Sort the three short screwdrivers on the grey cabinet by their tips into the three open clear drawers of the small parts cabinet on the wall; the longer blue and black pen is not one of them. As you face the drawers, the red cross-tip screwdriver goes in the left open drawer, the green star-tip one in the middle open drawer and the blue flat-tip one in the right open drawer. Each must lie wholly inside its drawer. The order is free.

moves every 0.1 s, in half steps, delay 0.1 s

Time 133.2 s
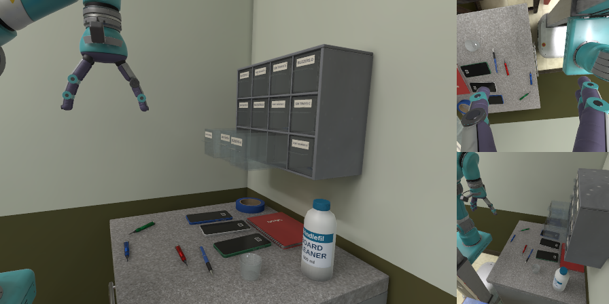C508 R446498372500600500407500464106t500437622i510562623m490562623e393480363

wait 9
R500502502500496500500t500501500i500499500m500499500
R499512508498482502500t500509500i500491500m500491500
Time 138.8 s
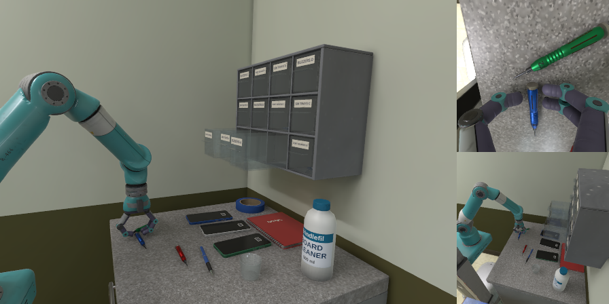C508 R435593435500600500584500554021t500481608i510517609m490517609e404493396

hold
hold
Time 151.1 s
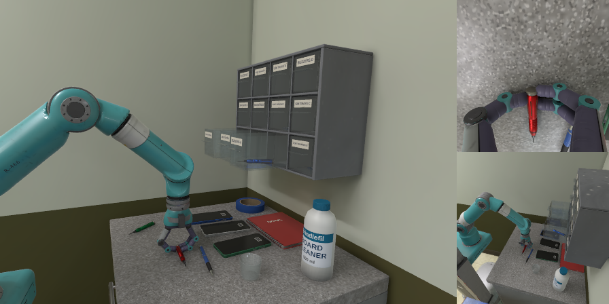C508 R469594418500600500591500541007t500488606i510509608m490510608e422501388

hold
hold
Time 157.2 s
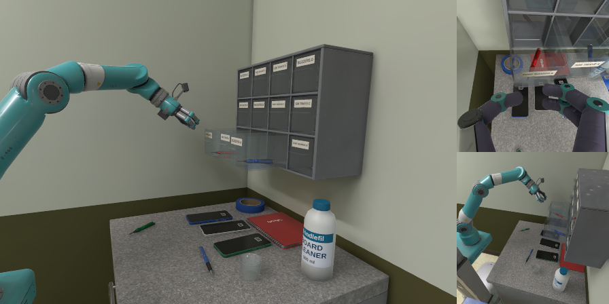C508 R472515464573565519537484409022t500481608i510517609m490517609e398492397

R443594486476478538500
R448600488476478538500
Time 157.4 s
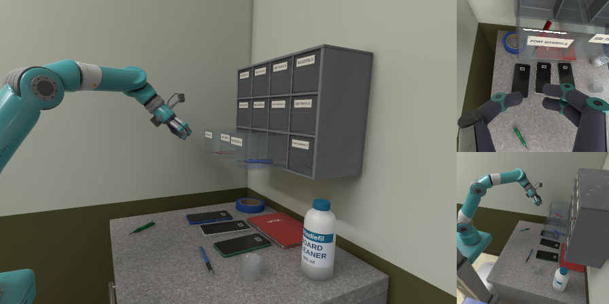C508 R465524462562576518547482413022t500481608i510517609m490517609e397490396

R452600489477476536500
R454602489479476536500
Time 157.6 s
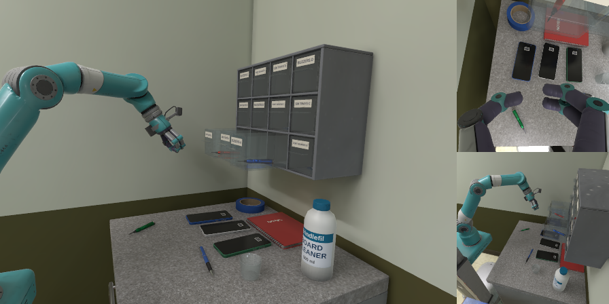C508 R458538460547587514558481421022t500481608i510517609m490517609e398491396

R454604491481476537500
R456604491483478535500
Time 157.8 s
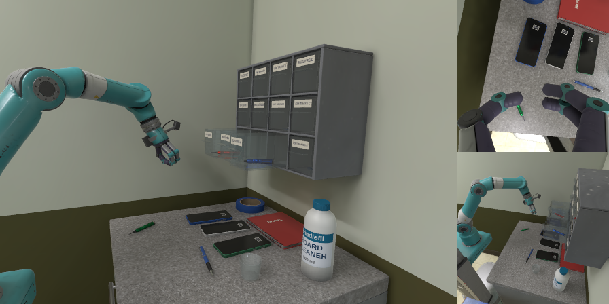C508 R454546459538592512565482426022t500481608i510517609m490517609e398491396

R458602490485478533500
R460596492486478530500
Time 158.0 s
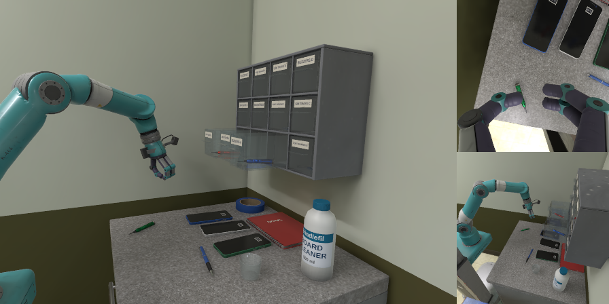C508 R449557458525596508573487433022t500481608i510517609m490517609e400493398

R465590493488480528500
R471576494491484524500
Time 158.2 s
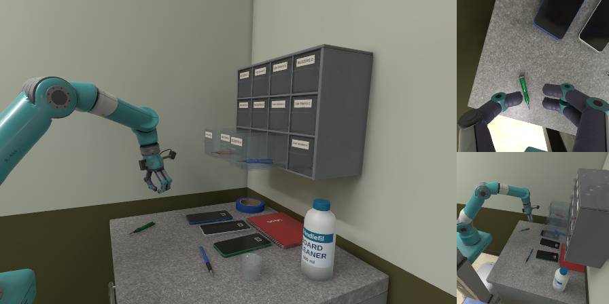C508 R445568457514599505579492440022t500481608i510517609m490517609e402496401

R477558495493488519500
R485532496
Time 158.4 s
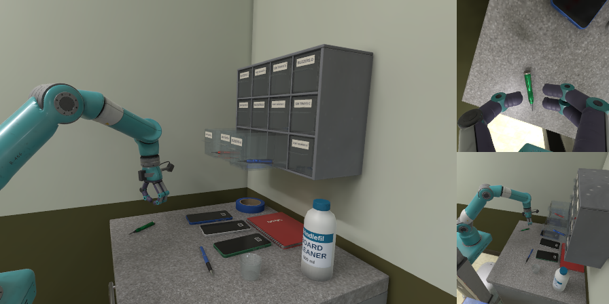C508 R441576456505600502584497445022t500481608i510517609m490517609e404499403

R494512499
hold
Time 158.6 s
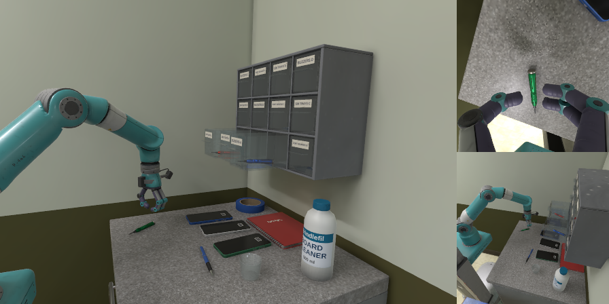C508 R439580456500600500585500447022t500481608i510517609m490517609e405500404

hold
R500520500500498500500
